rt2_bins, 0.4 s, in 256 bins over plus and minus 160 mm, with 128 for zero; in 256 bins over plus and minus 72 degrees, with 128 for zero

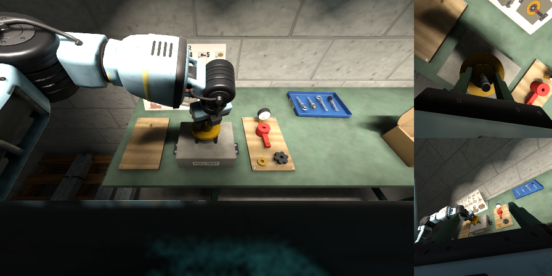R 107 -353 501, 96 18 -22, 10 -93 -35, 110. L 475 3 165, 31 14 -94, 39 -92 0, 48. Base. Head 0 53. Camera 127 0 542, 60 0 -80, 0 -100 0

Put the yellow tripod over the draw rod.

0 128 128 128 128 128 128 0 128 128 128 128 128 128 98 128 128 128 128 128
